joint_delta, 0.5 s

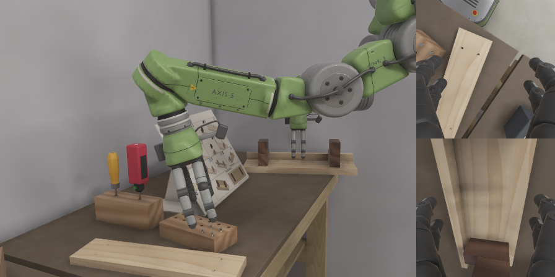R joints 42 16 15 69 138 111 -4, 443 -561 92, 5 -18 -98, -26 95 -19, 126, tips 18 -74 147, 18 74 146, -18 74 146, -18 -74 146. L joints 30 -20 72 51 105 164 15, 376 366 168, -22 -13 -97, -50 87 0, 118, tips 19 67 147, 18 -67 147, -18 -67 147, -18 68 147. Torso joints 823. Base. Camera 22 981 420, 47 -87 -17, -88 -47 -4

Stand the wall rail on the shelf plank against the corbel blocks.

R500499503502497506497500t500500499i500500500m500500500r500500500 L394477483536669330624478t500497500i500505500m500505500r500496500 T497 B500500500
